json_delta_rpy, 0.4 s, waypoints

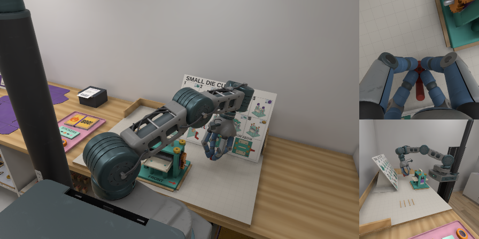R 483 -22 85, -32 11 -94, 84 49 -23, 13, tips 0 -16 157, 17 0 157, 0 16 157, -15 0 157. Base. Camera -286 -153 711, 80 29 -52, 37 -93 5

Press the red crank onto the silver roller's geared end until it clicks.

{"arm": {"position": {"x": -26.6, "y": 6.8, "z": 7.0}, "rotation": {"roll": 4.3, "pitch": 12.3, "yaw": -20.2}, "grip": 0.00, "thumb": {"thumb_x": 0.0, "thumb_y": 18.7, "thumb_z": -10.7}, "index": {"index_x": -29.9, "index_y": -1.0, "index_z": -19.0}, "middle": {"middle_x": 1.0, "middle_y": -28.8, "middle_z": -18.9}, "ring": {"ring_x": 26.7, "ring_y": -1.0, "ring_z": -17.8}}}
